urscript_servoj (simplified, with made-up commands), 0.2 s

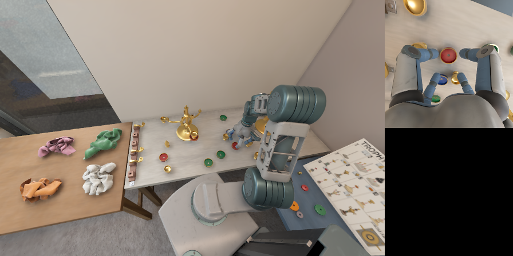R joints 118 -77 24 118 0 39 -79, 243 -373 858, 0 0 -100, 79 62 0, 70, tips 0 -44 157, 45 0 157, 0 44 157, -44 0 157. Torso joints 583. Base. Head -33 51. Camera 4 122 1549, 53 -34 -77, -54 -84 0
servoj([2.0552, -1.3433, 0.4116, 2.0548, 0.0038, 0.6759, -1.3794])
rq_move(144)
set_thumb([0.000, -0.044, 0.157])
set_index([0.045, 0.000, 0.157])
set_middle([0.000, 0.044, 0.157])
set_ring([-0.044, 0.000, 0.157])
set_torso([0.583])
set_base([0.000, 0.000, 0.0000])
set_head([-0.5730, 0.8848])

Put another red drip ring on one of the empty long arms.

servoj([2.0424, -1.3295, 0.5021, 2.0648, 0.0035, 0.5738, -1.3801])
set_thumb([0.000, -0.045, 0.157])
set_ring([-0.045, 0.000, 0.157])
set_base([0.000, 0.000, 0.0001])
set_head([-0.5716, 0.8848])
